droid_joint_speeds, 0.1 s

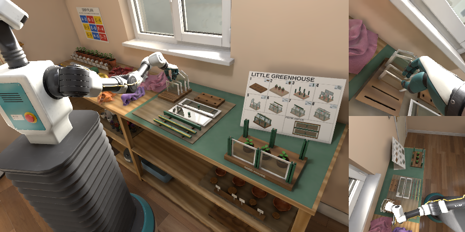R joints 57 7 38 -15 -57 31, 712 -363 901, 6 -4 -100, 86 -51 7, 13, tips 15 33 124, 23 60 125, 6 61 126, -10 40 66, -22 39 59. Torso joints 354. Base. Camera -612 -718 1555, 79 23 -58, 18 -97 -13

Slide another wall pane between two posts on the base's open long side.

[0.00, 0.00, 0.00, 0.00, 0.00, 0.00, 0.87, 0.000, 0.000, 0.000, 0.000, 0.000, 0.000, 0.000, 0.000, 0.000, 0.000, 0.000, 0.000, 0.000, 0.000, 0.000, 0.000, 0.000, 0.000, 0.00]
